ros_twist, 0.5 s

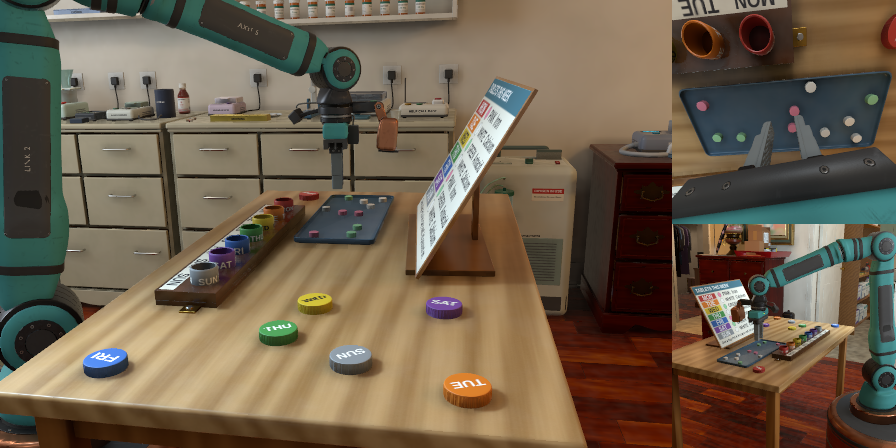R 614 184 839, 0 -1 -100, 15 99 -1, 30. Camera 489 -1068 1091, 9 96 -26, 99 -10 -3

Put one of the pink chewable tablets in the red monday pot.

twist: {linear: {x: 0.004, y: 0.010, z: -0.035}, angular: {x: 0.01, y: 0.01, z: -0.01}}
gripper: {position: 0.030}
